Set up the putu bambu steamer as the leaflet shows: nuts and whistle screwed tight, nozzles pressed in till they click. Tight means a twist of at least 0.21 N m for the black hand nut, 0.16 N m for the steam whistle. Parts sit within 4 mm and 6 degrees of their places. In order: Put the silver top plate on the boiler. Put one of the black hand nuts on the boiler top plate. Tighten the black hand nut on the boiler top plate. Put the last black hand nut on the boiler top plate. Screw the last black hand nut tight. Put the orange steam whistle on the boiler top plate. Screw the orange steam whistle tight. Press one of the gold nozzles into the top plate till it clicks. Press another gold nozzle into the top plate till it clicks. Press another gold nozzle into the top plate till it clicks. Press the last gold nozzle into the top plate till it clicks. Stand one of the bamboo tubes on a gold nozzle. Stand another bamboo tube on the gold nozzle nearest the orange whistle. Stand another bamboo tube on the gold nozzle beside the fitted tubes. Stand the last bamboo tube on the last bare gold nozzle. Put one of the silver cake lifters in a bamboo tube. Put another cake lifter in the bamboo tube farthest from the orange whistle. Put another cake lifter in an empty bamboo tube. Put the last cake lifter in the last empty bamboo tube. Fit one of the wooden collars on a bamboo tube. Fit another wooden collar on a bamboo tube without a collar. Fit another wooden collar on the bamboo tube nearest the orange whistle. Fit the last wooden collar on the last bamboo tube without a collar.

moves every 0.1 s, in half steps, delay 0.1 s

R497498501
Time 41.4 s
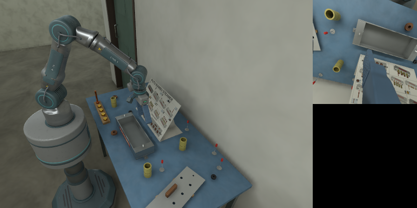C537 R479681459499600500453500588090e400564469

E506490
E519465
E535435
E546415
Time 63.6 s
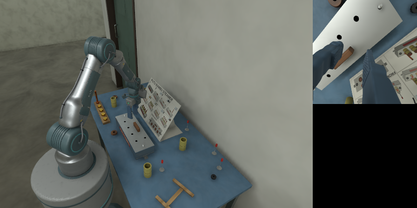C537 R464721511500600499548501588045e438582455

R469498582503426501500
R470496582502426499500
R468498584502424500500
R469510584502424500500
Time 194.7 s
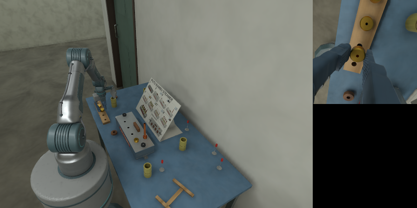C537 R402738544501600500588500547030e403603480

R513448484
R524432472
R540428455
R552438441499498502500
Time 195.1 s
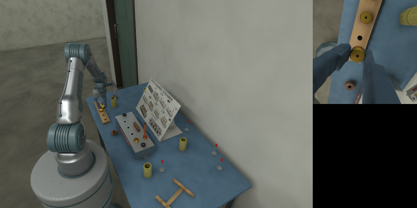C537 R406727541500600501588499547030e405595475

R563458432
R569478426
R570492424
R571496423499498497500
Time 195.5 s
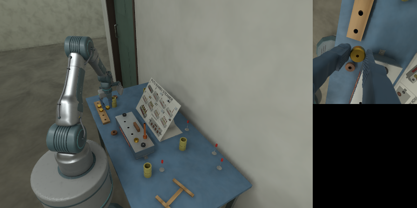C537 R419720526499600501588500548030e412584464

R571498423
R572496423
R572498423
R572498423498498499500
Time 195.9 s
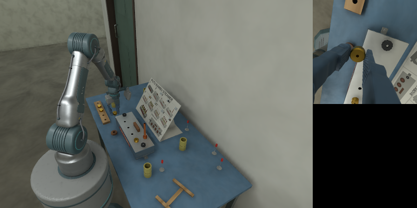C537 R435720510500600501587500549030e421578457

R572498423
R573498424
R571504423
R569514427
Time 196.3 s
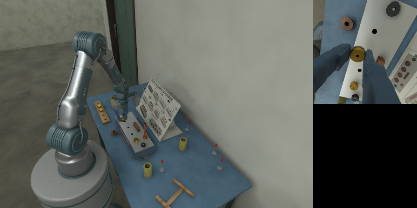C537 R451720495500600501587500549030e430574449

R562530434
R552540444498498499500
R536534461
R521522475
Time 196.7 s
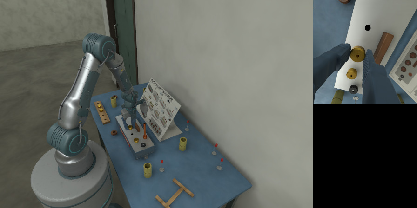C537 R463727482499600500587501550030e440576446

R508510486
hold
hold
hold
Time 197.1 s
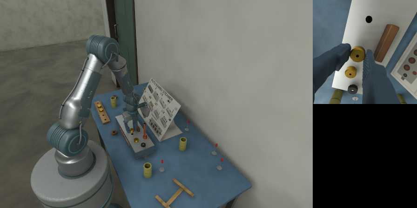C537 R465730480500600500586500550030e443578447

R499498497
R499502497
R499508497
R499510497
R499508497
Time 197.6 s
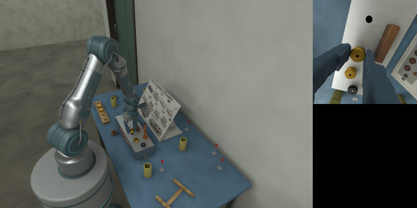C537 R465731480500600500587500550030e443579448

R499504497
R499504497
R499506497
R499510497
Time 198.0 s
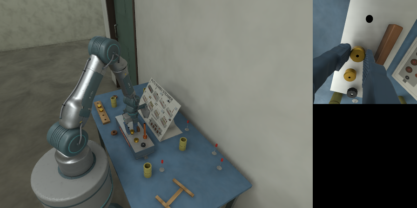C537 R465733479500600500587500550030e444580449

R499512497
R499514497
R499514497
R499516497
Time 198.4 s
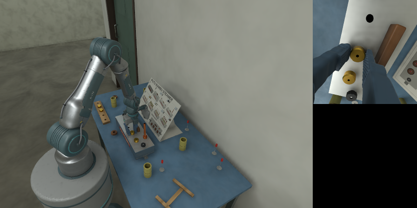C537 R465735479500600500586500550030e445582450

R499518497
hold
hold
R499504497
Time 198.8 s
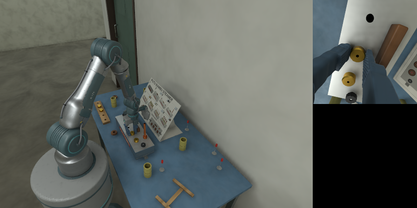C537 R465736479500600500586500550030e446583451

R499500497
R499496497
R499494497
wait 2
R499494497500500500510
R499494497500500500508
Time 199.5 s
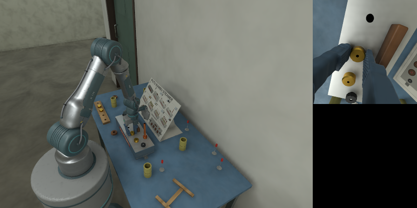C537 R465736479500600500587500550030e446582451

hold
hold
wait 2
R500496500
R502490501
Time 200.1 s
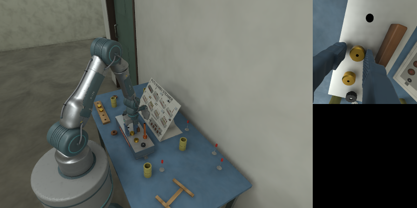C537 R465736479500600500587500550038e446582451

R503482499
R501474498
R496460502
R488442509
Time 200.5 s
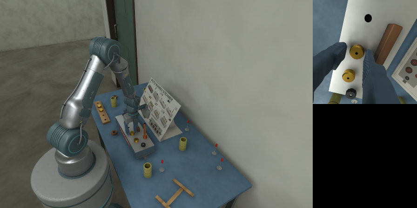C537 R466733480500600500587500550038e444580449

R473438523500500500506
R457452542500502500500
R443472559
R432488572
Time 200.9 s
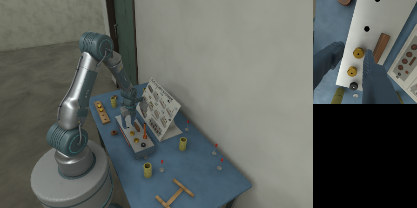C537 R460721485500600500587500550044e436574445

R426496578
R423498579502502501500
R423498579
R424498579502502501500
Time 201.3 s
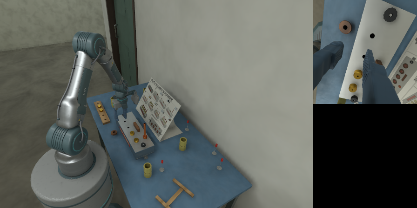C537 R445720502501600499587500549044e427576452

R423498581
R424498581
R425498580502502501500
R423498579
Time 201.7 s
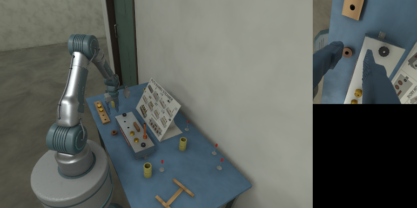C537 R429720520501600499588500548044e418581461

R423504579
R425516578501502503500
R428528575
R430540574
